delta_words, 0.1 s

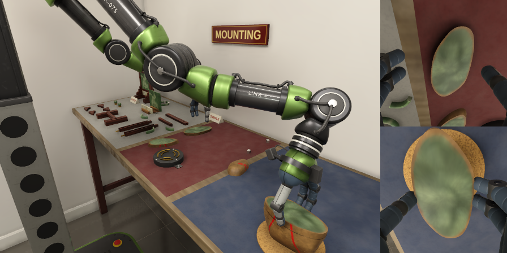R 213 393 443, 1 100 1, 82 -2 57, 63, tips 0 -40 145, 12 41 146, -12 40 146. L 35 410 1131, 0 100 -6, 49 -5 -87, 92, tips 0 55 145, 12 -54 147, -12 -54 147. Base. Camera 480, -1 38 93, 100 4 0

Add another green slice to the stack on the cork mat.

R up 1 close 15t500525495i500480497m500480497 L right 0 open 1t500500500i500500500m500499500 B500500500
